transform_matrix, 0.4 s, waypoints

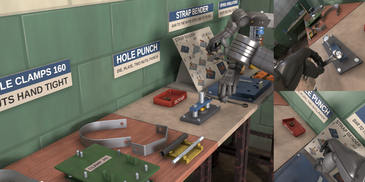R 530 -290 193, 0 0 -100, 100 0 0, 13, tips 17 27 106, 17 67 108, 6 44 74, -9 40 66, -21 39 59. L 441 10 70, 1 4 -100, -26 -96 -4, 11, tips 16 -31 124, 23 -57 124, 6 -57 124, -10 -43 56, -22 -42 51. Base. Camera 250 1432 606, 37 -87 -33, -92 -38 -4
right matrix: 0.001 1.000 -0.001 0.530 1.000 -0.001 0.004 -0.290 0.004 -0.001 -1.000 0.193; gripper: 0.013; thumb: 0.017 0.027 0.106; index: 0.017 0.067 0.108; middle: 0.006 0.044 0.074; ring: -0.009 0.040 0.066; little: -0.021 0.039 0.059
left matrix: 0.965 -0.261 0.009 0.441 -0.262 -0.964 0.038 0.010 -0.001 -0.039 -0.999 0.070; gripper: 0.011; thumb: 0.016 -0.031 0.124; index: 0.023 -0.057 0.124; middle: 0.006 -0.057 0.124; ring: -0.010 -0.043 0.056; little: -0.022 -0.042 0.051
base: 0.000 0.000 0.000

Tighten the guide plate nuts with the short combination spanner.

right matrix: 0.001 1.000 0.000 0.530 1.000 -0.001 0.003 -0.290 0.003 0.000 -1.000 0.193; gripper: 0.012; middle: 0.006 0.044 0.073; ring: -0.009 0.040 0.065
left matrix: 0.896 -0.445 0.011 0.448 -0.445 -0.895 0.030 0.027 -0.004 -0.031 -1.000 0.072; gripper: 0.000; thumb: 0.017 -0.055 0.115; index: 0.021 -0.044 0.119; middle: 0.006 -0.048 0.120; little: -0.021 -0.041 0.052
